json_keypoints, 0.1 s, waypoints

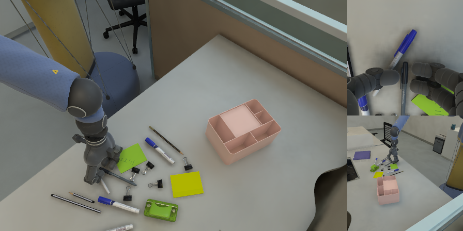R 462 -871 6, -3 -17 -99, 26 95 -17, 16, tips 0 -20 158, 15 18 160, -15 18 160. Camera 735 -1124 817, -9 53 -84, 98 17 1
{"arm": {"points": [466.0, -851.2, 124.7, 457.2, -888.2, 9.5, 466.5, -853.9, 3.4], "thumb": [0.0, -20.1, 158.1], "index": [15.2, 18.4, 159.7], "middle": [-15.2, 18.4, 159.8]}}

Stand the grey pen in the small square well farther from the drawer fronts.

{"arm": {"points": [465.5, -849.4, 124.2, 457.7, -885.7, 9.0, 465.7, -856.1, 3.4], "thumb": [0.0, -16.1, 158.1], "index": [15.2, 14.4, 159.7], "middle": [-15.2, 14.5, 159.8]}}
